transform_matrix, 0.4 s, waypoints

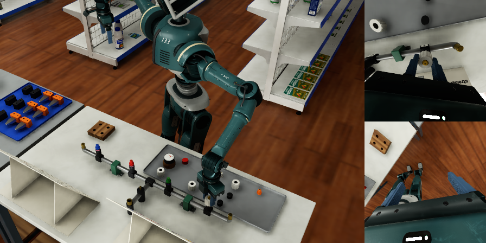R 300 -297 1226, 0 0 -100, 0 -100 0, 110. L 217 672 958, 1 0 -100, -16 99 0, 33. Base. Camera 721 1441 2127, -34 -68 -65, -90 44 1
right matrix: 1.000 -0.001 -0.005 0.300 -0.001 -1.000 -0.002 -0.297 -0.005 0.002 -1.000 1.226; gripper: 0.110
left matrix: -0.987 -0.163 0.005 0.217 -0.163 0.987 0.003 0.672 -0.006 0.002 -1.000 0.958; gripper: 0.033
base: 0.000 0.000 0.000

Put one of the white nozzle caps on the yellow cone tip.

right matrix: 1.000 -0.001 -0.005 0.300 -0.001 -1.000 -0.002 -0.296 -0.005 0.002 -1.000 1.226
left matrix: -0.736 0.677 0.000 0.215 0.677 0.736 0.006 0.672 0.005 0.004 -1.000 0.957; gripper: 0.021
